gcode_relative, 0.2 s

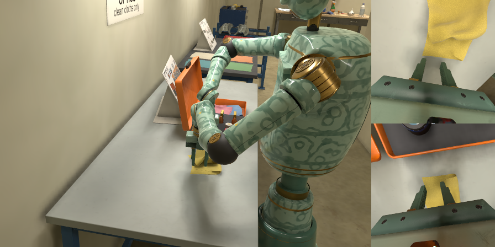R 376 -139 52, 0 0 -100, -100 -9 0, 35. L 365 54 54, -1 0 -100, -99 -13 1, 36. Base. Camera 225 1215 726, 16 -90 -40, -98 -19 5

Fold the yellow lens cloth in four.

T1 G91 G1 X1.9 Y-3.4 Z-5.3 A0.0 B0.1 C-4.1 S34.8
T2 G91 G1 X3.4 Y-10.2 Z-6.3
